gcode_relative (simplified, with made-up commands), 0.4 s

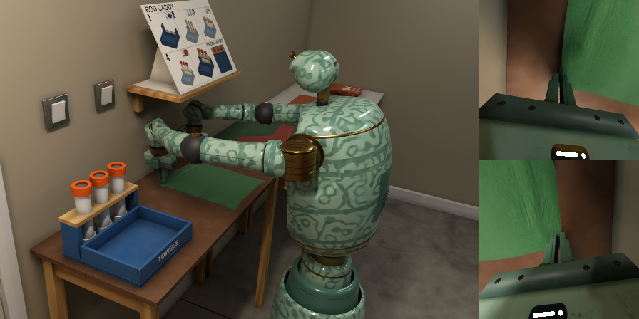R 645 -126 14, -5 11 -99, 100 -1 -5, 6. L 643 91 14, -3 -11 -99, -100 -5 4, 5. Base. Camera -210 1324 805, 37 -83 -42, -90 -43 7

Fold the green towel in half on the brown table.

T1 G91 G1 X-3.8 Y0.3 Z0.3 A0.3 B0.3 C0.1 S0.5
T2 G91 G1 X-3.7 Y0.0 Z0.3 A0.0 B0.0 C0.0 S0.0
